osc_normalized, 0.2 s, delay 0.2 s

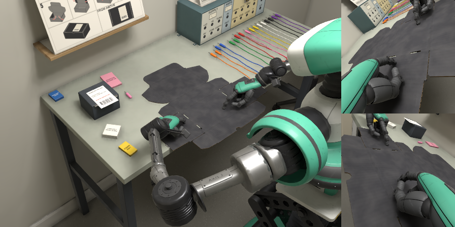R 408 -111 849, -6 28 -96, 75 65 14, 0, tips 33 78 94, 27 108 122, 5 40 64, -10 37 59, -22 37 55. L 474 177 841, 0 -21 -98, -49 85 -19, 0, tips 33 -78 95, 28 -120 117, 5 -40 64, -10 -38 59, -22 -37 55. Base. Camera -211 848 1862, 53 -50 -68, -69 -73 0

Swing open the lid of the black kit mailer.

[-0.010, 0.004, -0.003, 0.000, 0.000, 0.000, 1.00, 0.000, 0.000, 0.000, 0.000, 0.000, 0.000, 0.000, 0.000, 0.000, 0.000, 0.000, 0.000, 0.000, 0.000, 0.000, -0.025, 0.005, -0.002, -0.011, 0.009, -0.002, 1.00, 0.000, 0.000, 0.000, 0.004, 0.021, 0.007, 0.000, 0.000, 0.000, 0.000, 0.000, 0.000, 0.000, 0.000, 0.000, 0.000, 0.000, 0.000]
